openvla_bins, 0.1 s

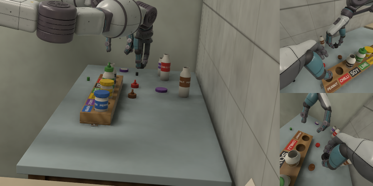R 2 -129 1815, -10 96 27, 26 -24 94, 28, tips 22 34 153, 33 82 154, 9 82 154. L -100 -201 1928, -14 98 -10, -97 -12 19, 63, tips 21 -16 153, 34 -100 155, 9 -100 154. Base. Camera 554, 7 -95 -29

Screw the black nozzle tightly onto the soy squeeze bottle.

114 122 124 126 127 130 29 128 128 128 128 128 128 128 128 128 128 135 124 116 131 132 136 128 128 128 128 128 128 128 128 128 128 128 128
